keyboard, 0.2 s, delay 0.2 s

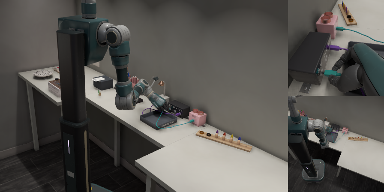R 179 784 1683, 50 80 33, 56 -2 -83, 1, tips 15 35 124, 16 57 126, 6 45 63, -10 43 56, -22 42 51. Base. Camera 823, 2 38 92, 100 -4 0

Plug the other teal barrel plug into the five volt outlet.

> d1 f1 x1 thumb 2 15 -7 index 4 -16 -10
